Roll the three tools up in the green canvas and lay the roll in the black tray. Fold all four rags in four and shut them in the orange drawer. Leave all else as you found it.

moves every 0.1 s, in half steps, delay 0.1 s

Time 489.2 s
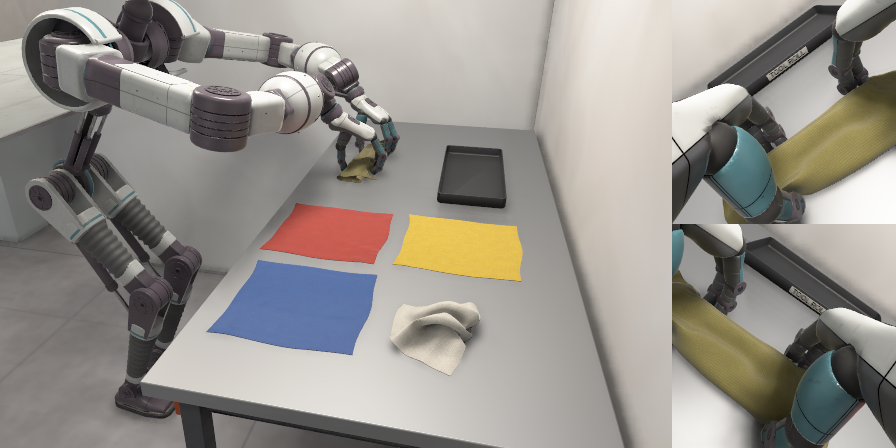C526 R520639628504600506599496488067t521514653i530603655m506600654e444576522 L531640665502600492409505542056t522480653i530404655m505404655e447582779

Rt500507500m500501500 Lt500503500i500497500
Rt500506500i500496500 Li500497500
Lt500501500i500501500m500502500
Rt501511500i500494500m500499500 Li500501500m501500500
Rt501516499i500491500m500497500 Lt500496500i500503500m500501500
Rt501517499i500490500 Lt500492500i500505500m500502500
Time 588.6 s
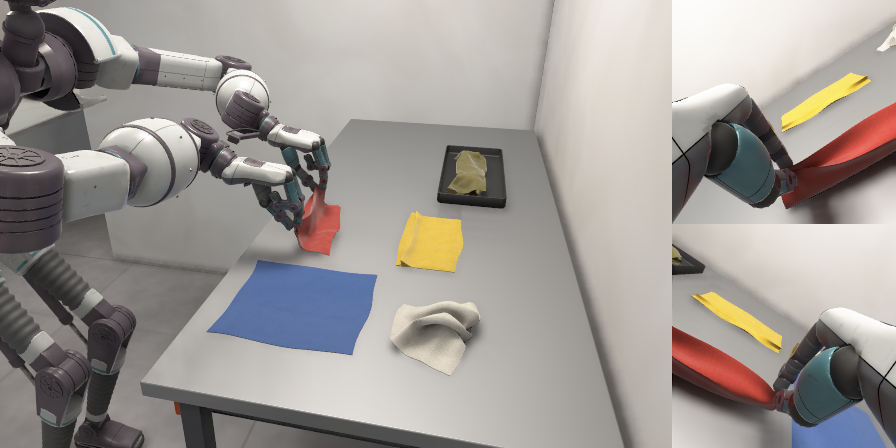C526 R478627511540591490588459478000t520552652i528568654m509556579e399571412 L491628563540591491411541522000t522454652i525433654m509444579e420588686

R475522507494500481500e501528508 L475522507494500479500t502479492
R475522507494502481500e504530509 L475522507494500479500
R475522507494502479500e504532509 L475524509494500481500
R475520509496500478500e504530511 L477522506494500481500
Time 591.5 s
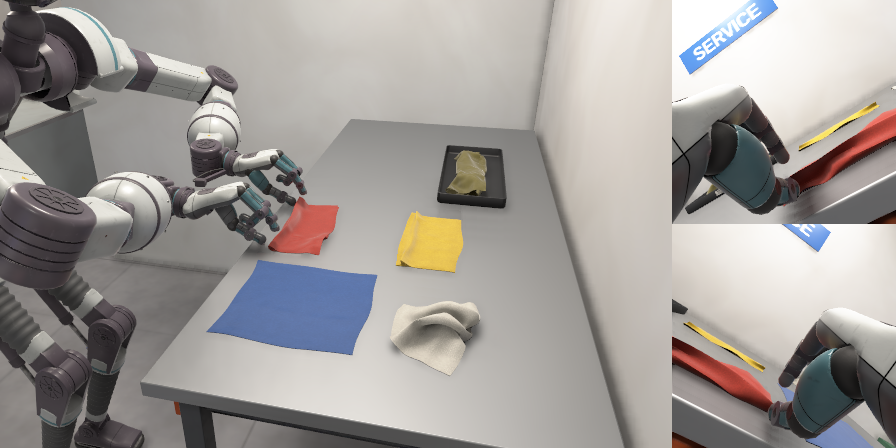C526 R463634515572567482565425484012t521536653i523581655m509555593e401587418 L475635567572567482435574517011t521464653i523420655m508446593e405599694

R478492504501502504500 L478490504501500504500t500501500i500498500
R491486498502502512500t500497500i499503500 L492486499502500512500t500503500i499496500
R501480492503500518500t500498500i500502500 L501480494503500518500t501501500i500499500
R501474484506500521500t500498500i500502500 L504474489506500521500t501503500i500497500
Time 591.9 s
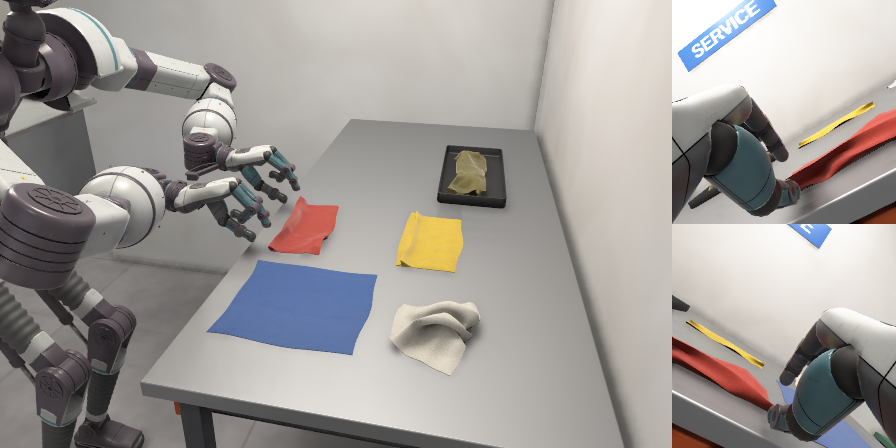C526 R459632515569570482568429483015t521533653i523583655m509555593e401587418 L472632567569571482432571517015t521467653i523417655m508446593e404597696

R502470477506500521500t500498500e478460467 L503470485506500521500t500501500i500499500
R501466473506500521500t500498500i499502500e475454464 L503466481506500521500t500503500i500497500
R503466471506500521500t500498500e473452462 L506468479506500521500t500502500i500499500
R502470467506500523500t500498500i499503500e466458461 L506470477506500523500t500503500i499497500
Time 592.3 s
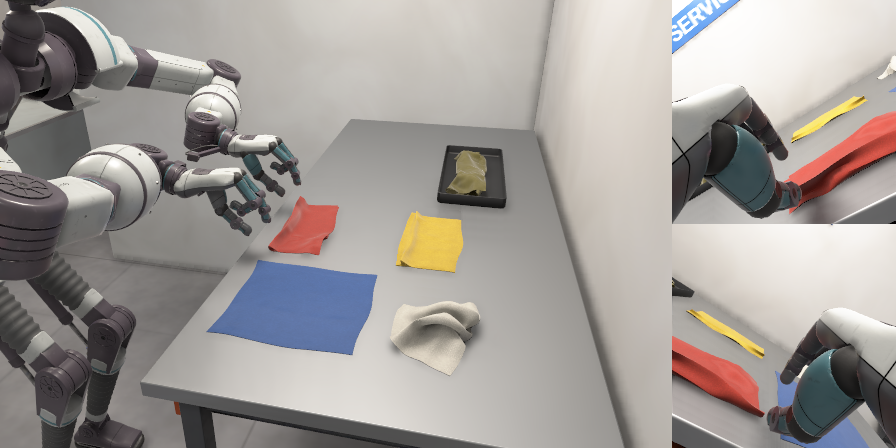C526 R459626511557581485578441480018t521531653i522585655m509555593e397580412 L472627564557581485422559520018t521469653i523415655m508446593e409593694

R503472463506500523500i500502500 L504472475506500521500t500501500i499499500
R503478463506500521500t500498500i500502500 L499478474506500521500t500502500i499497500
R501486463506498519500t500498500 L501484471506500521500t500502500
R503492463505498517500 L505490471505500517500e542494464
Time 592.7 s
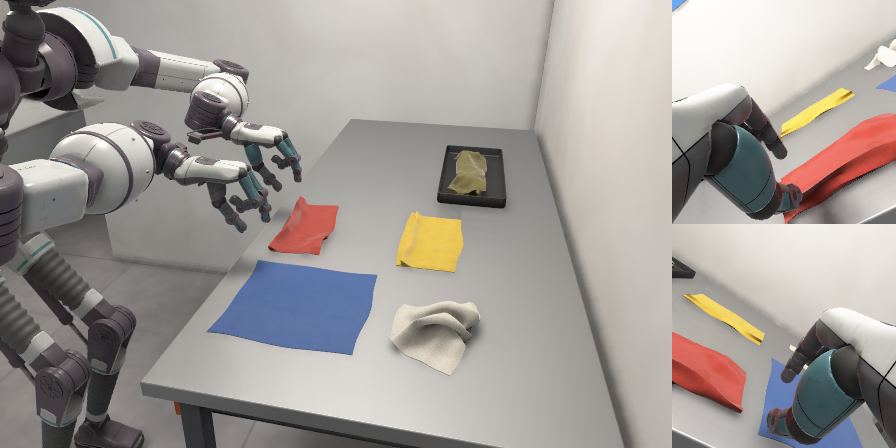C526 R459622504544589489586455478021t521529653i522587655m509555593e389572404 L472622559544589489414545522021t521471653i522413655m508446593e417592688

R505496460504500513500i499501500 L506496468504500513500e541496460
R507498458502500512500i500501500 L506500464504500511500t500501500
R508498456502500512500i500501500e460476473 L507500460502500512500
R509500452504500513500 L508498456502500512500
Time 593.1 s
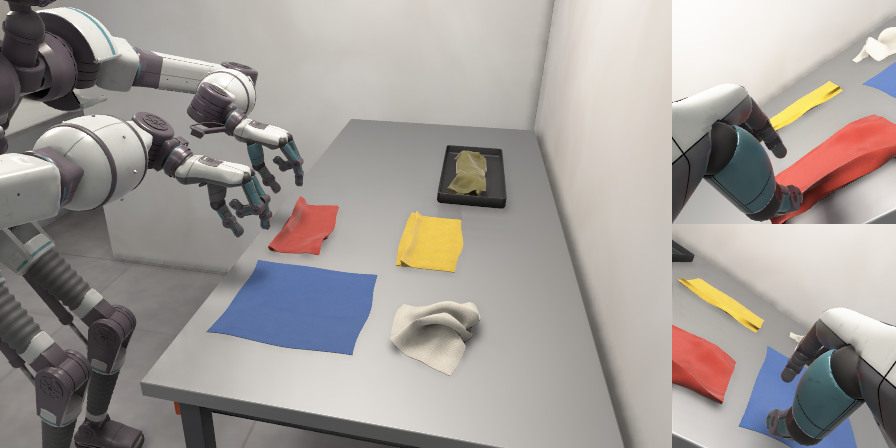C526 R460621495535593491591464478023t521528653i522588655m509555593e381568397 L473622552535593491409536523023t521472653i522412655m508446593e425591680

R511500449504500513500t501499500 L511498451504500513500
R513500447504500511500 L513500447504500513500
R514498445504500511500t500499500 L516500442502500512500
R515500440504500511500e455482478 L515500440502500512500e543504433
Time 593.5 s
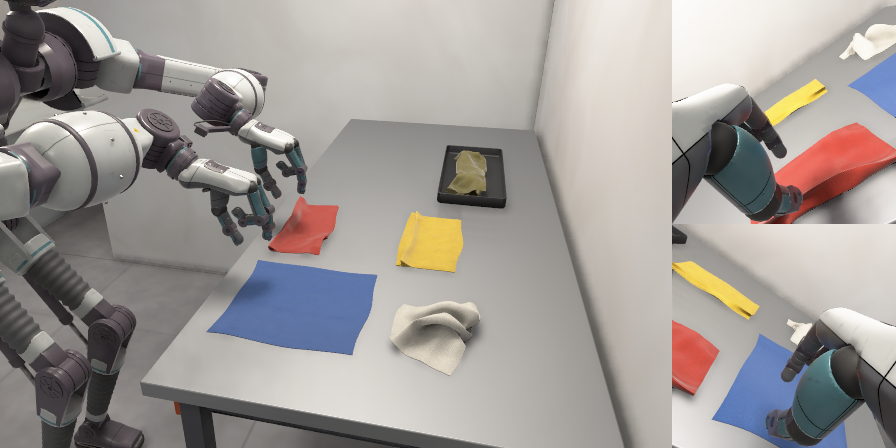C526 R462621485526596493593473476024t522527653i522589655m509555593e372565392 L475622542526596494406526524023t521473653i522412655m508446593e434594668

R517500438502500512500i500501500e458480479 L517500436504500511500t500501500i500499500e546500427
R519500436502500512500e458484481 L518500434504500511500e543502423
R520502433504500511500e460488483 L518502430502500512500e537508422
R520502431504500511500 L519500425502500512500e536504418
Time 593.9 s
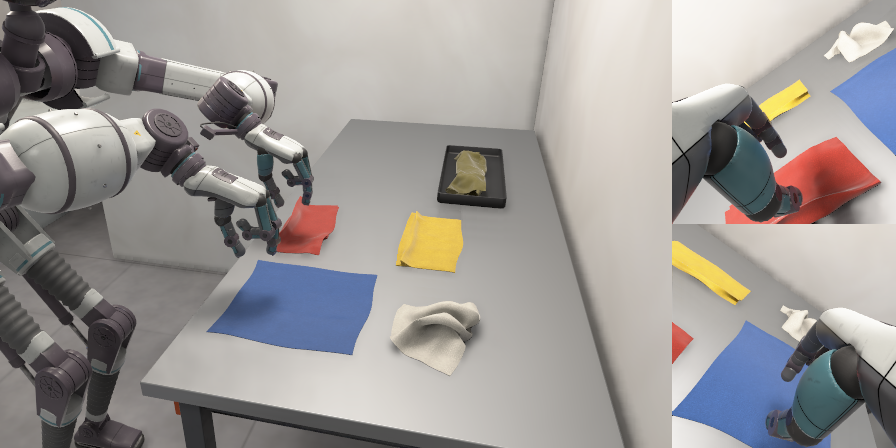C526 R465622472517598495595482476024t521527653i522589655m509555593e363561388 L478622529517598496405518524024t521473653i522411655m508446593e443595653

R522502429504500511500t500499500 L520502423504500511500e535502414
R523502425504500511500 L522502421504500511500e533500413
R522504423504500511500 L523504416502500510500e528498409
R524504420502500512500 L525504414502500510500
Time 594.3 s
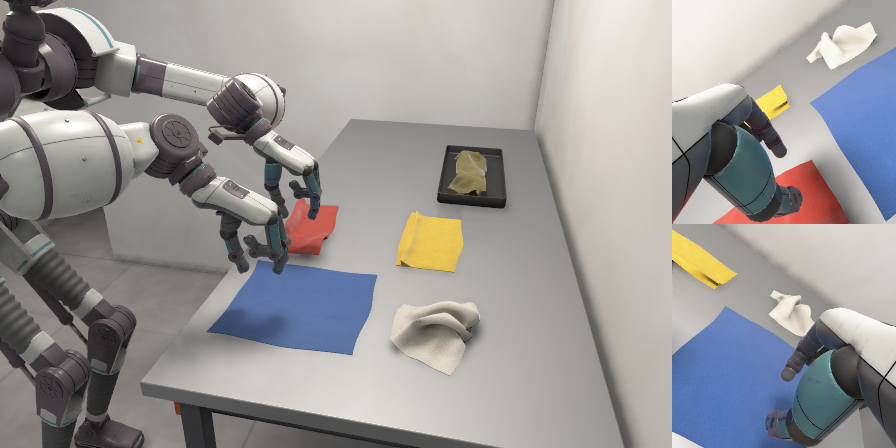C526 R469622457509600498597491476025t521526653i522589655m509555593e356559385 L482623513508600498403508524024t521473653i522411655m508446593e450595636

R526504420502500512500i499501500 L525504412502500512500t501501500i500499500
R528504418502500512500 L526504408502500512500
R523504425504500509500 L521506417502500510500t500501500e513494414
R514502455 L513504451
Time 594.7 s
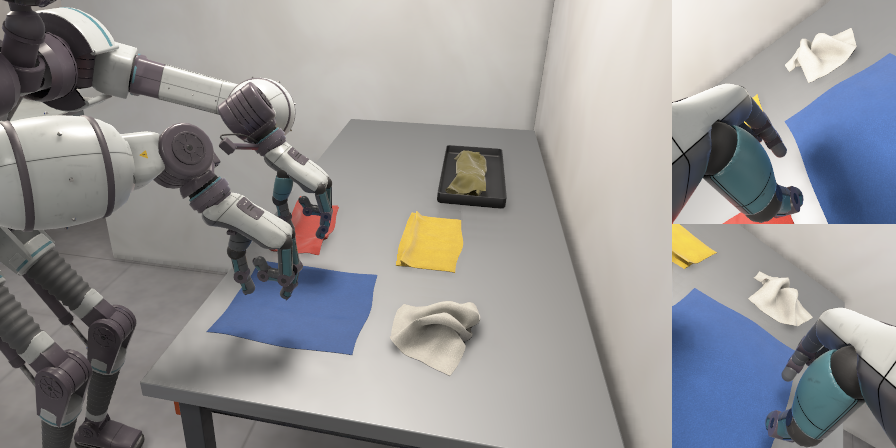C526 R474623440499600500597501476026t521526653i522590655m509555593e352558383 L487624494499600500403499524025t522474653i522410655m508446593e455595616

hold
R499498504
hold
hold
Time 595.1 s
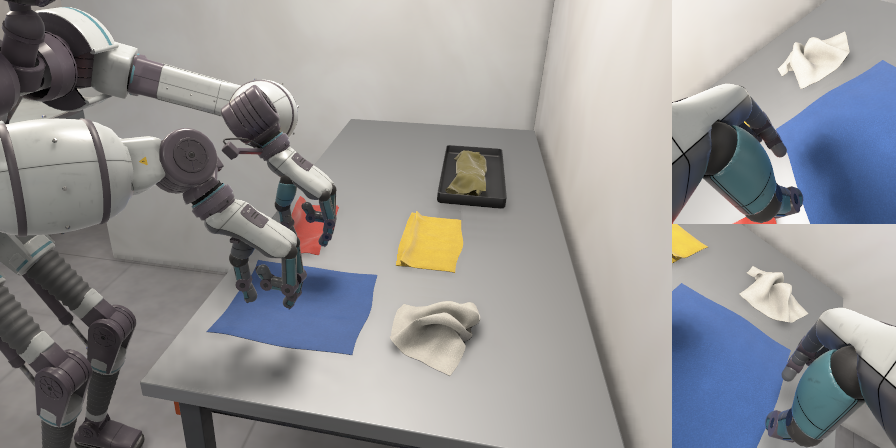C526 R475623437499600501597502476026t521526653i522590655m509555593e351558383 L488624491498600501403498524026t521474653i522410655m508446593e456594609

hold
R500504498 L501502496
hold
hold
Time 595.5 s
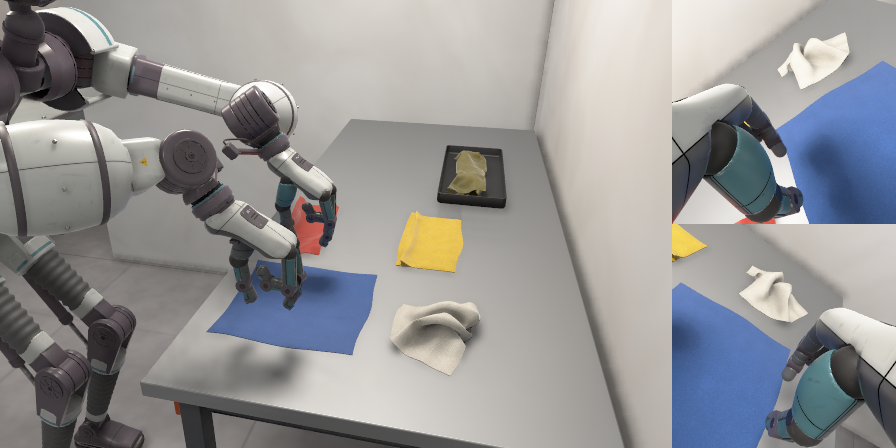C526 R475624436499600501597502476026t521526653i522590655m509555593e351558383 L488624490498600501403498524026t521474653i522410655m508446593e456594609

R504516499 L502516498
R509532496 L505532495500498500500
R511540496500498500500e515508505 L507540493
R512536498 L507536495500498500500
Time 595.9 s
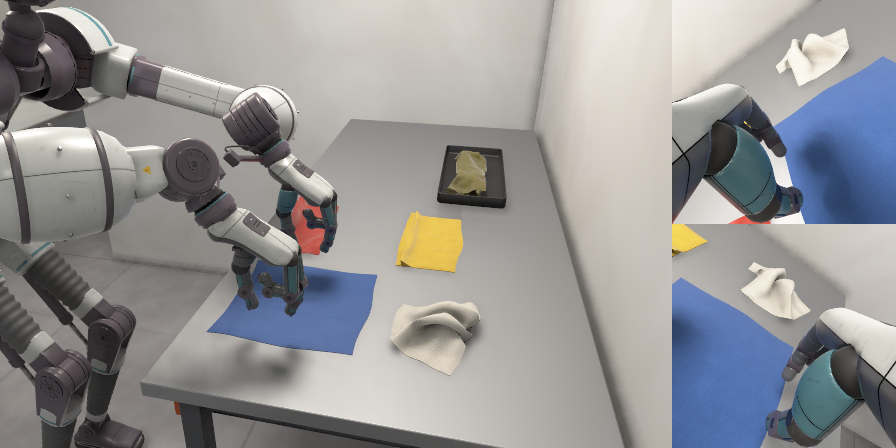C526 R476628436498600501597502476026t521526653i522590655m509555593e352560383 L489628490498600501403498523026t521474653i522410655m508446593e455596609

R508532499500498500500 L504534497
R506530499 L502528498e496508501
R504526499500498500500 L502526498500498500500e496504501
R504524499 L502522498
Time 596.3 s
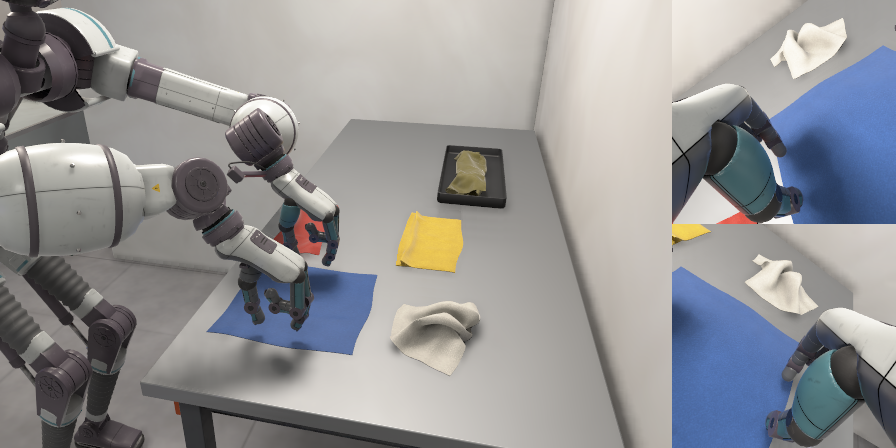C526 R478635436498600501597502478026t521526653i522590655m509555593e354561384 L490635489498600501403498523026t521474653i522410655m508446592e454599608

R502522500 L502520500
R500520500 L500520500
R500516500 L500518500
R500514500 L498514500
